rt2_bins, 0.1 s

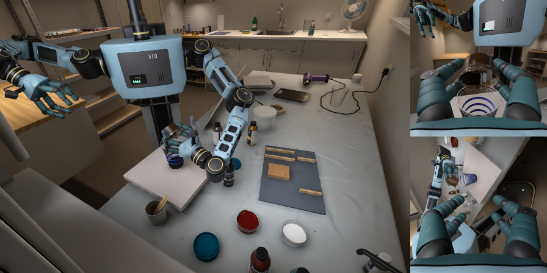R 297 -259 335, 12 69 -71, -12 -70 -70, 48, tips 18 -32 131, 19 32 131, -19 32 131, -19 -32 131. L 349 76 212, -77 -59 22, -61 79 0, 47, tips 19 32 131, 19 -32 131, -19 -32 130, -19 31 131. Base. Camera 961 136 602, -82 8 -57, 14 99 -6

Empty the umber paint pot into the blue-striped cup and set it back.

0 128 128 128 128 128 128 146 128 128 128 128 128 128 128 128 128 128 128 128 128 128 128 128 128 128 181 128 128 128 128 128 128 128 128 128 128 128 128 128 128 128
